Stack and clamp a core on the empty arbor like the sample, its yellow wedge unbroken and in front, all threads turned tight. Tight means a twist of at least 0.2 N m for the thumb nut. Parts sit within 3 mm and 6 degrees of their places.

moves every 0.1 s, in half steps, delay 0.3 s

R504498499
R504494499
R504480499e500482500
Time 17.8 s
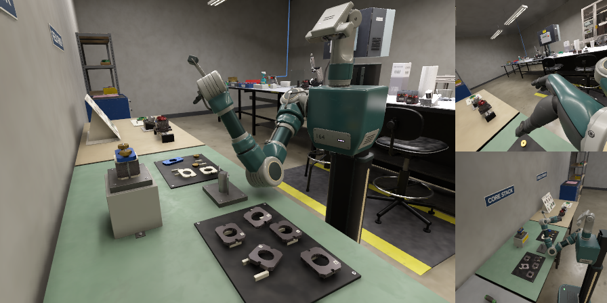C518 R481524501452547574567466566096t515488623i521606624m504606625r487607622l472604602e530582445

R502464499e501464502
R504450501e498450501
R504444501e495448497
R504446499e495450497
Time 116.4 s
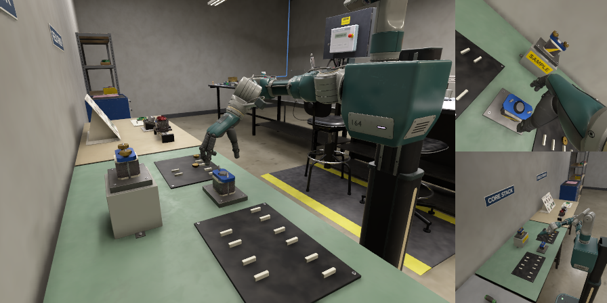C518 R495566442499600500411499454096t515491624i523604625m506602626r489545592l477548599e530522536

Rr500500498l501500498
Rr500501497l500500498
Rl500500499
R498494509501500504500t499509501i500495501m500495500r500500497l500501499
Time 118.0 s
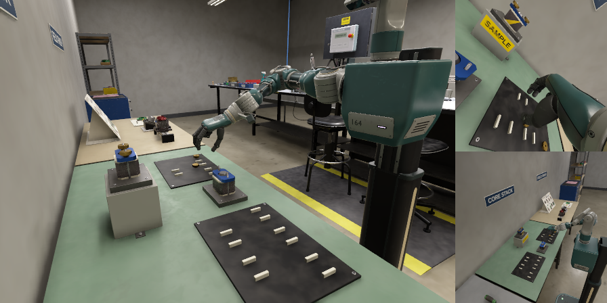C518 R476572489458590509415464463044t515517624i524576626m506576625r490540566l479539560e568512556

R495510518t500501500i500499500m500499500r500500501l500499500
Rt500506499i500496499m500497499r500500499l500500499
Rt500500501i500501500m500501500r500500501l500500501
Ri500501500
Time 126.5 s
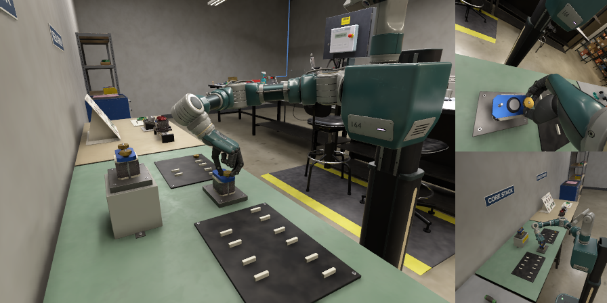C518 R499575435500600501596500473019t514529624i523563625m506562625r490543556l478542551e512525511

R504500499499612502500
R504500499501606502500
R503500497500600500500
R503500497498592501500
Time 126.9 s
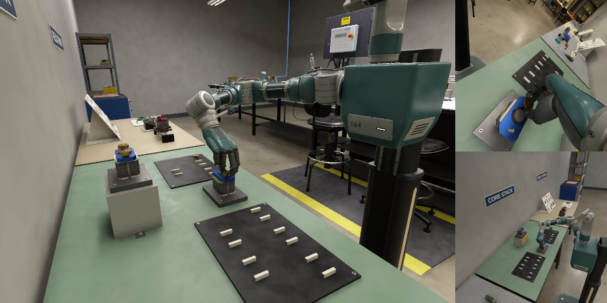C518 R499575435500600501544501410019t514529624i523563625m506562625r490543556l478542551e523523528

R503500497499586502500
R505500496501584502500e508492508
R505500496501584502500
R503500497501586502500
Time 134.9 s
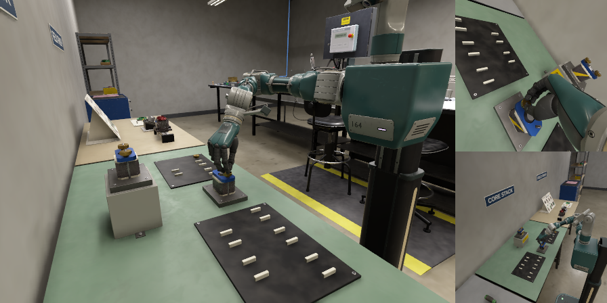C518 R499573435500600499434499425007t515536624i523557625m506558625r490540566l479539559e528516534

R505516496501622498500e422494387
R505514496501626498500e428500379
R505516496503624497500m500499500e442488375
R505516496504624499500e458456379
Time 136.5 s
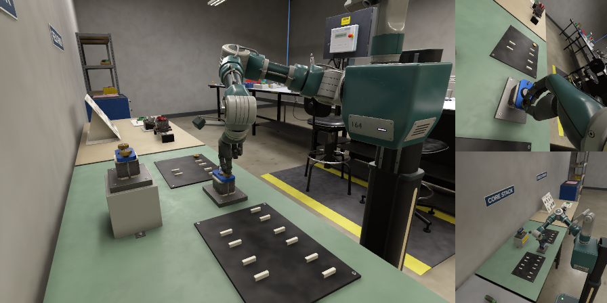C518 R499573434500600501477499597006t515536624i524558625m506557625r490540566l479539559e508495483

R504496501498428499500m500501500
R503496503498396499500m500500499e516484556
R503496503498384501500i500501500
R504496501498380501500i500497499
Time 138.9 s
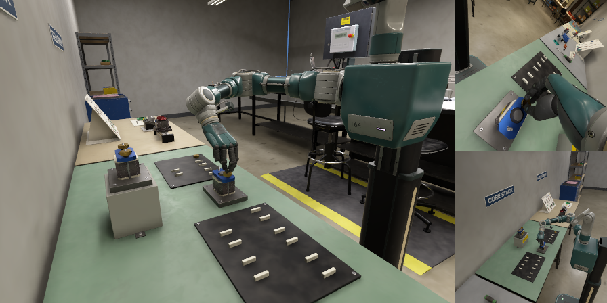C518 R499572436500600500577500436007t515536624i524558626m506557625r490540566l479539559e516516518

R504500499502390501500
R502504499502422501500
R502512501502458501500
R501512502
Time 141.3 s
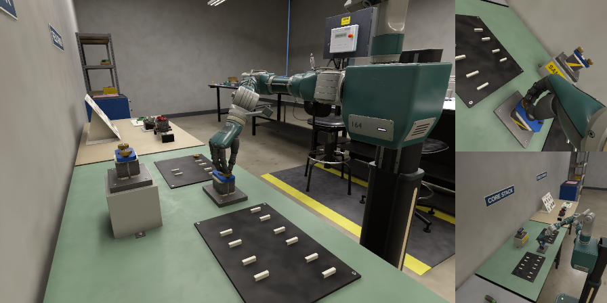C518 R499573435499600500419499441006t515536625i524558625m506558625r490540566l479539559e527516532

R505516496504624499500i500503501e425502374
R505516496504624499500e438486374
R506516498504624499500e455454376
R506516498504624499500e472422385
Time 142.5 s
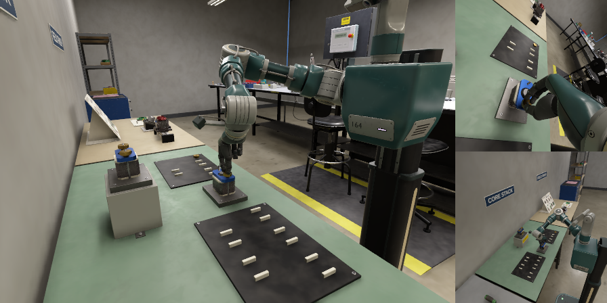C518 R499573434500600501477499597006t515536625i524557625m506556625r490540566l479539559e508495483

R504504501498494501500
R504498501498478499500
R505496503499438498500i500502500
R505494503498400501500e514482550
R505496503498384501500i500499500
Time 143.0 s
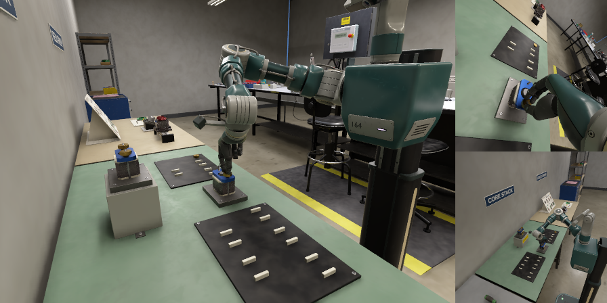C518 R499573434500600500474500597006t515536625i524558626m506557625r490540566l479539559e508495484

R504496501498380501500i500498500
R504500501498380501500e533526617
R504500501498380499500i500498499e545556637
R504500501498382501500
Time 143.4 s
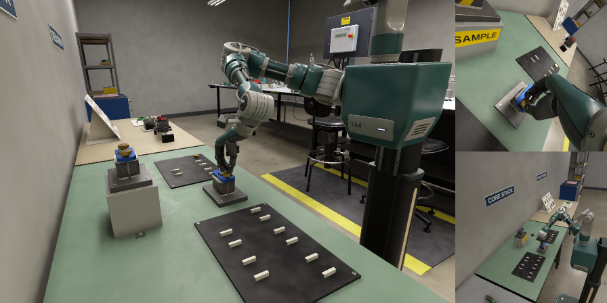C518 R499572435501600500419501558007t515536625i524560626m506557625r490540566l479539559e511493497

R503498503498386501500
R502498501498396501500
R500498500496404501500
R499500498496410499500
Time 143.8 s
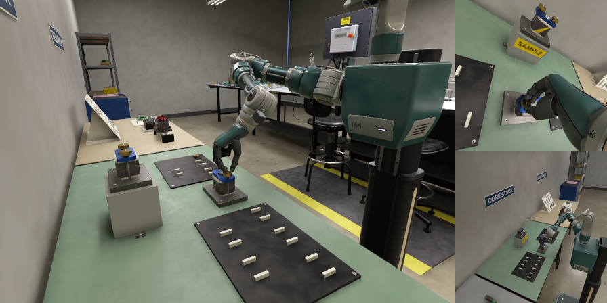C518 R500572435501600501402501478006t515536625i524557625m506557625r490540566l479539559e521503523

R498498499496418499500
R498498499496424501500
R500498500498426501500
R500498500498424501500e495520497
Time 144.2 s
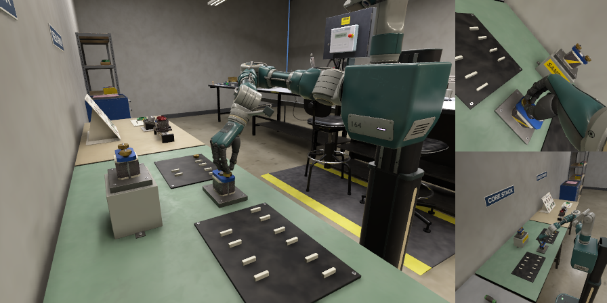C518 R500572435501600501437501422006t515536625i524557625m506557625r490540566l479539559e530509534

R499498498498424499500e484528488
R500500500499418498500e473534477
R502500499500404500500
R501500498498392501500
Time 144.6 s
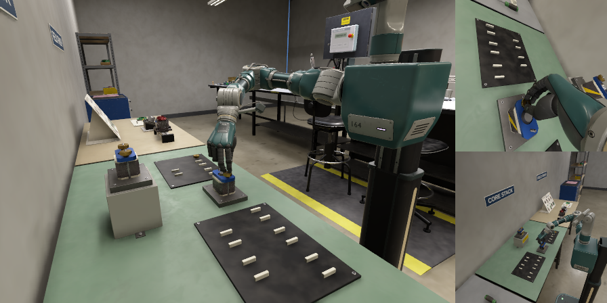C518 R499572435500600500485500401006t515536625i524557625m506557625r490540566l479539559e529512534

R501498496498384501500
R501498496500380500500
R503500497500380500500
R503500497500380500500e450492404
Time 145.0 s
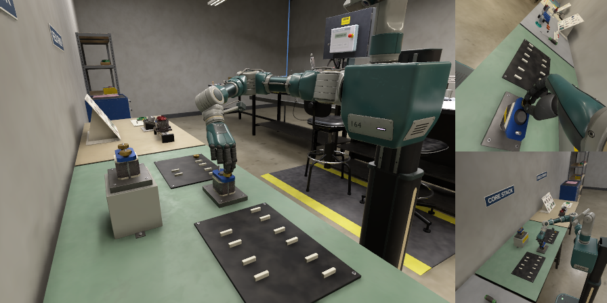C518 R498572436500600500551500414006t515536625i524557625m506557625r490540566l479539559e519515523

R502500499502380499500
R502498499502388501500e467482414
R502504499502418501500
R502508499502454501500
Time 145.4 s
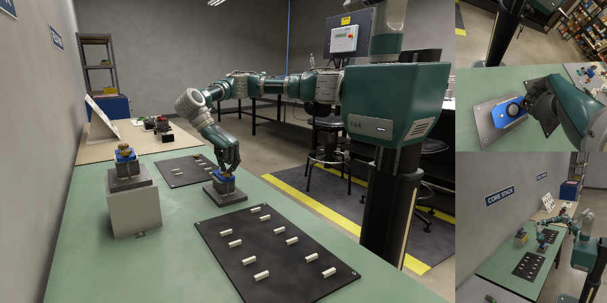C518 R499572435500600499598499482006t515536625i524557625m506557625r490540566l479539559e509515504

R502512501
R501512502502508501500
R501512502502556501500i500501501
R499512502501598502500
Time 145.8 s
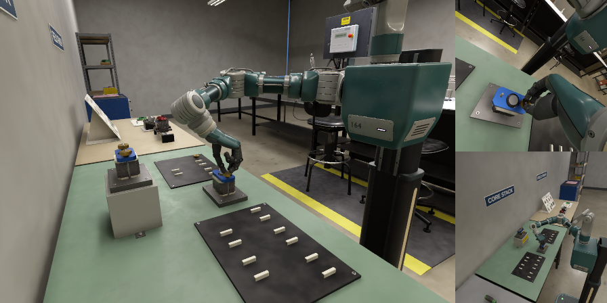C518 R499573435501600499595499531005t515536625i524557625m506557625r490540566l479539559e507514496

R499512504501620502500i500502501m500502501
R501512504503626503500i500503501
R501514502502628501500e555502599
R501514502502626501500
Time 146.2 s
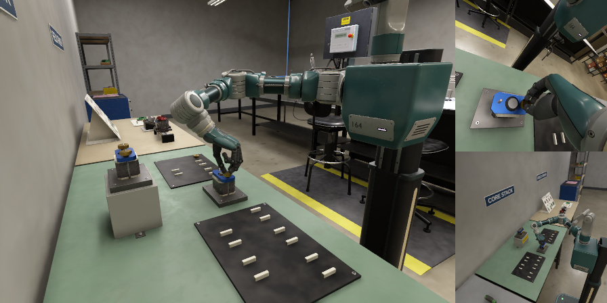C518 R499573435501600499599499488005t515536625i524556625m506557625r490540566l479539559e511516507

R503514503502618501500i500504502
R503514503502612501500
R503514503501602502500
R505514503500592500500i501504501
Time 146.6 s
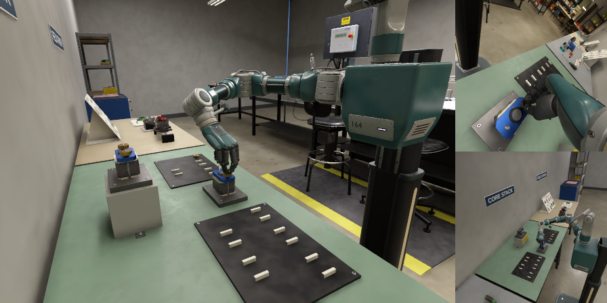C518 R499573435500600500554500416005t515536625i523556625m506557625r490540566l479539559e521516526

R504514501500586500500i501505501
R504514501502584499500m500500501e519496515
R504514501502582499500
R506514500502580499500
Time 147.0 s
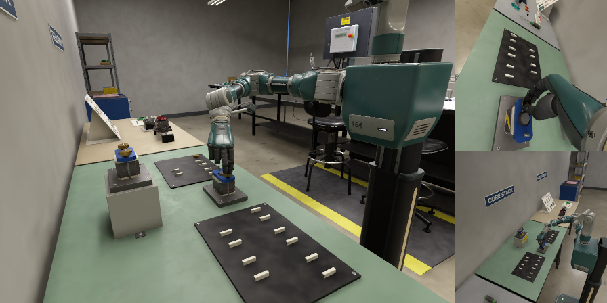C518 R499573435500600500489500401006t515536625i523556625m506558625r490540566l479539559e530517535

R506514500502584499500i501505502
R506514500504592499500i502505502
R506514500503598497500
R506516498501610498500
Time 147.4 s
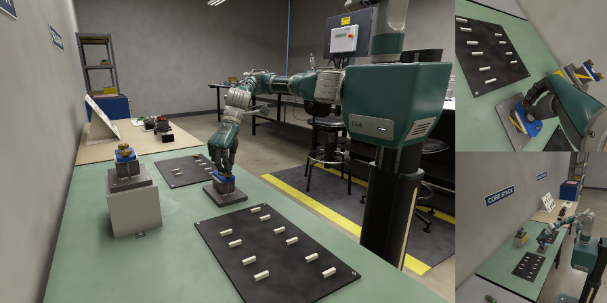C518 R499573435499600499437499422006t515536625i523557625m506558625r490540566l479539559e529516535

R505516496502620499500e422498391
R505514496504624499500i501505501e424500376
R505514496503624497500e438488374
R505516496501624498500e454456380
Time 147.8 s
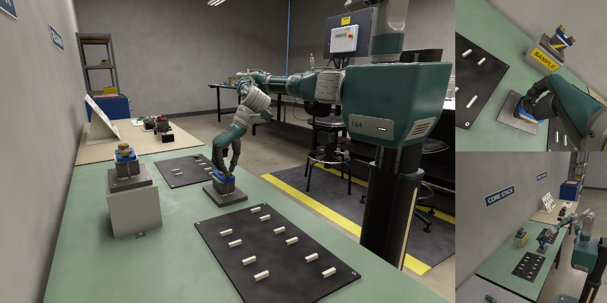C518 R499573435500600499401500483006t515536625i524557626m506558626r490540566l479539559e517515519

R505514496502624499500m501500501e470424388
R504514499502624499500e488410391
R502514499502616499500e499426415
R502512499500574500500e502464454
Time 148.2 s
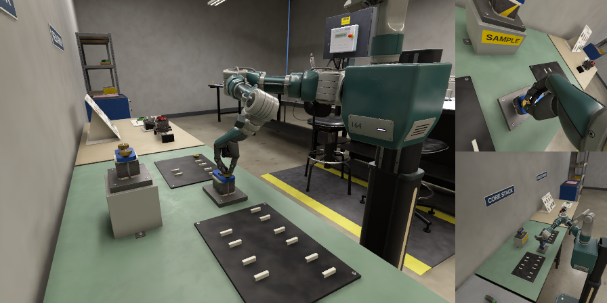C518 R499573435500600499423501564006t515536625i524557625m506558625r490540566l479539559e507506495

R502512499500530500500m500500501
hold
Ri500504502
R504510499498500501500
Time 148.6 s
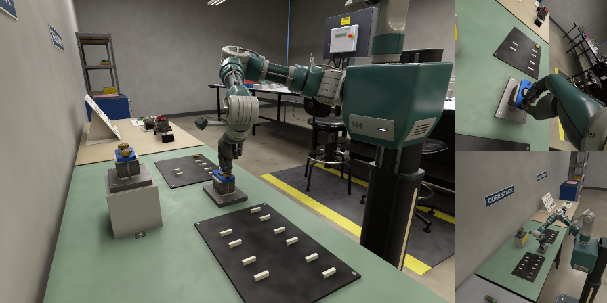C518 R499573434500600501477499597006t515536625i524558625m507558625r490540566l479539559e507496484

R504504499498494501500
R504498501498480501500m499500500
R504496501498442501500
R503496503498404501500i501503500e514482548
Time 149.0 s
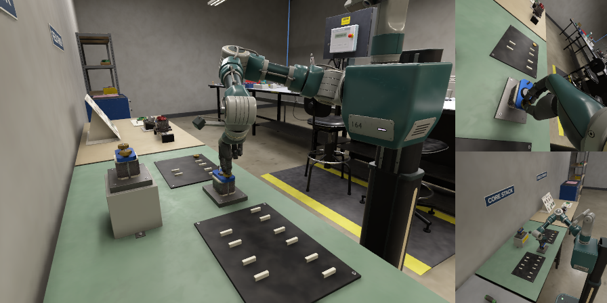C518 R499573434500600501477499597006t515536625i524558626m507557626r490540566l479539559e507496484

R505496503498384501500i500498499m500500499
R505496503498380501500i500496499
R506500500499380498500i499497499e531522612
R504500501499380498500
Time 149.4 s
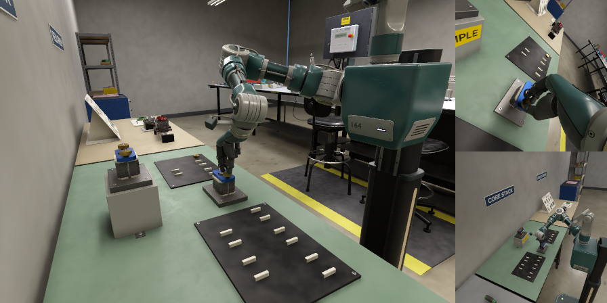C518 R499573434500600500434500575008t515536625i524561627m506557626r490540566l479539559e510493492

R502498501498382501500i500499499
R502498501496386501500
R502498501498396501500
R502498499498406501500e557534577
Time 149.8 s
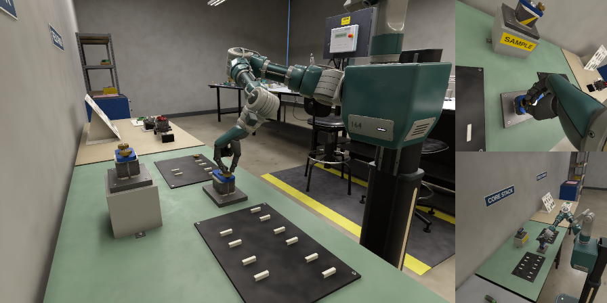C518 R500573435501600501400501501006t515536625i523558626m506557625r490540566l479539559e518499516

R499498498496412499500
R499500498496418499500
R498500501496424499500
R500498500498426499500e507530510
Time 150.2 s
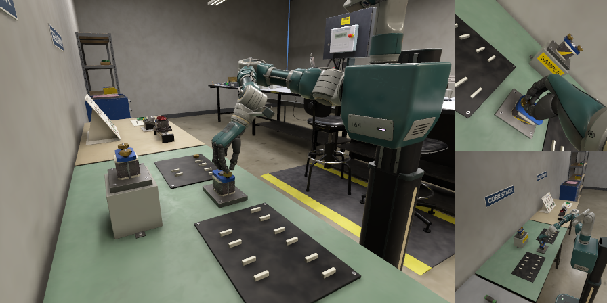C518 R500572435500600502424501435006t515536625i524557625m506557625r490540566l479539559e528506532

R499498498498426501500
R500500500498424501500e487532491
R499498498498420501500e479530483
R502500499499408498500e463532465
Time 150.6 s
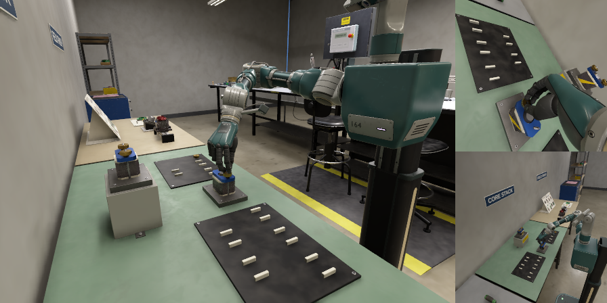C518 R499572435501600501470501405006t515536625i524557625m506557625r490540566l479539559e530510535

R501500498500394500500
R501500498500384500500
R501498496500380500500
R501498498499380498500e440500405
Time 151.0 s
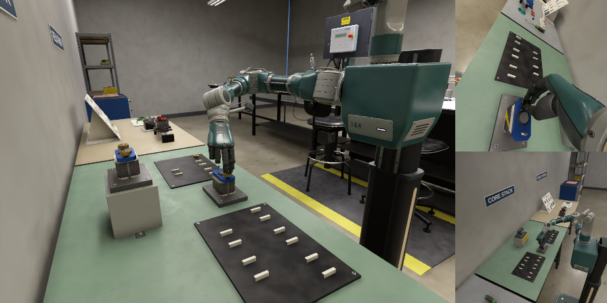C518 R499572436500600500529500404006t515536625i524557625m506557625r490540566l479539559e523515528

R501500498500380500500
R501500498500380500500e456482402
R503500497502382501500
R502500499502412501500
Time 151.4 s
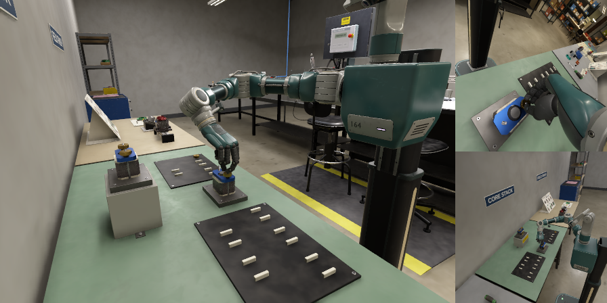C518 R498572435501600499591499458006t515536625i524557625m506557625r490540566l479539559e512516510

R502508501502448501500
R501512504502478501500
R502512501502500501500
R500512500502546501500i500501501e507504523
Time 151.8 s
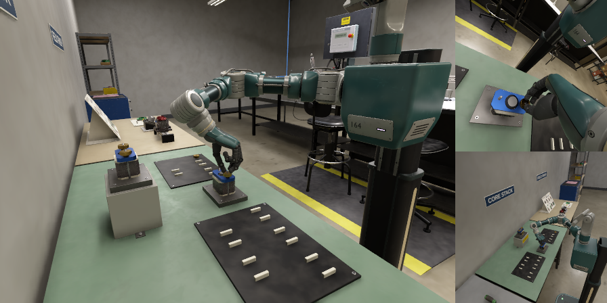C518 R499573434501600499597499526006t515536625i524557625m506557625r490540566l479539559e507515497

R499512502502592501500i500502501
R499512502502618501500
R501512504503626503500i500503501m501501501
R501512504503626503500
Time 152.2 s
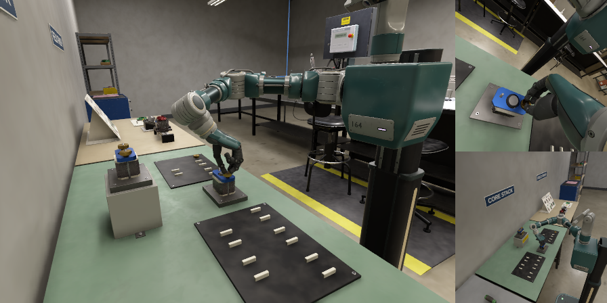C518 R499573435501600500599499512005t515536625i524556625m506557625r490540566l479539559e508515501

R501512504501626502500i500504502e563500599
R503514503501620502500
R503514503501614502500
R504514501502604499500i501504501m500501501
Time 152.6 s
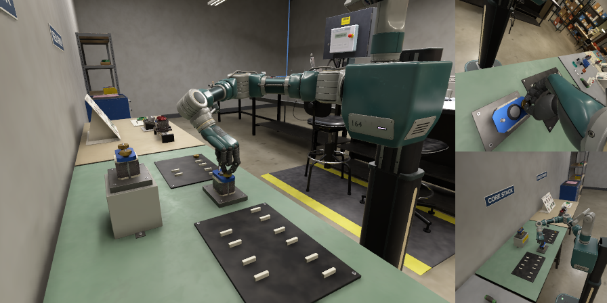C518 R499573435500600500574500433005t515536625i523556625m507557625r490540566l479539559e518516521

R504514501502592499500
R504514501502584499500
R504514501501580502500i501505502
R504514501502580499500m499501502
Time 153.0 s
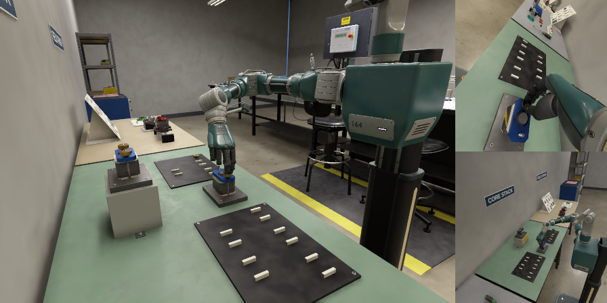C518 R499573435501600500507500400005t515536625i523556625m507557625r490540566l479539559e528516533

R506514500502580499500
R506514500502584499500
R506514500502590499500i502505501
R506516500503596497500i502505501e453494451
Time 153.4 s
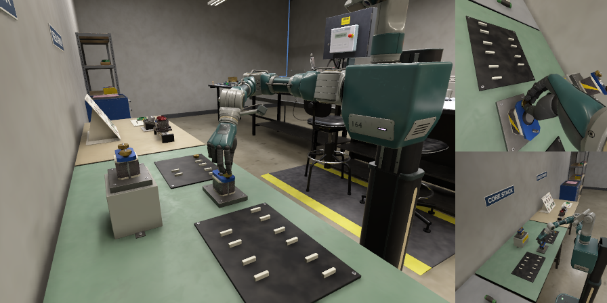C518 R499573435500600499452500412006t515536625i523556625m506557625r490540566l479539559e530517536

R506516498503606497500i502505501e434492427
R506516498503616497500m500501501e424492399
R505514496502624499500e423498380
R505514496502624499500e434498375
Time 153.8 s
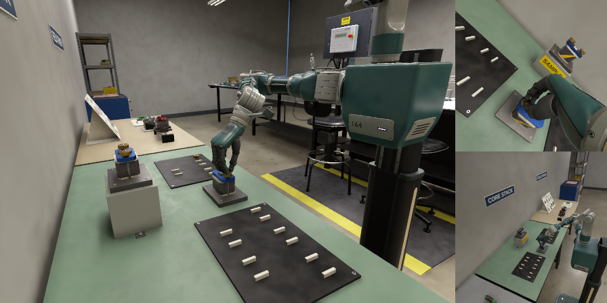C518 R499573435500600500410500457006t515536625i524557625m506557626r490540566l479539559e522515526

R505514496502624499500m500501501e449468377
R505514496501624498500e466432381
R503514497504626499500e482414391
R502514499502622499500i501505502e495424410
